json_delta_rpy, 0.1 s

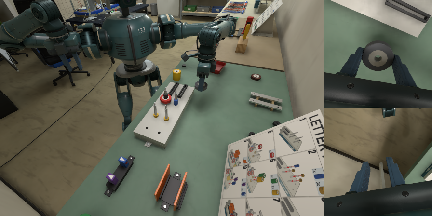R 288 -264 242, 0 1 -100, 1 100 1, 33. L 441 272 143, 0 0 -100, -86 52 0, 57. Base. Camera 942 -17 542, -70 14 -70, 23 97 -5

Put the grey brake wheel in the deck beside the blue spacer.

{"left": {"position": {"x": 1.7, "y": -21.9, "z": 4.7}, "rotation": {"roll": -0.3, "pitch": 0.1, "yaw": -1.9}, "grip": 0.42}}
